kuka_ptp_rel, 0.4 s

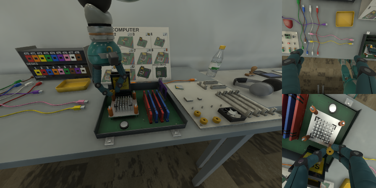R joints 100 23 -86 76 92 -77 -43, 485 44 73, 1 0 -100, -44 90 -1, 12, tips 0 -15 145, 12 13 146, -12 14 147. L joints 98 77 -62 80 -81 107 -62, 511 371 313, 0 1 -100, 0 -100 -1, 126, tips 0 75 145, 12 -74 147, -12 -74 147. Torso joints 467. Base. Head -8 33. Camera 196 -13 236, 83 -12 -54, -14 -99 0

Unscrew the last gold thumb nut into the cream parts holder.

R: PTP_REL {A1 0.63, A2 0.20, A3 -0.72, A4 0.46, A5 0.75, A6 0.39, A7 49.93}
R: GRIP(17.9)
R: SET_thumb({thumb_x 0.0, thumb_y -2.8, thumb_z -0.4})
R: SET_index({index_x 0.0, index_y 2.4, index_z 0.1})
R: SET_middle({middle_x 0.0, middle_y 3.2, middle_z 0.2})
L: PTP_REL {A1 0.14, A2 0.05, A3 0.06, A4 0.06, A5 0.01, A6 0.09, A7 0.06}
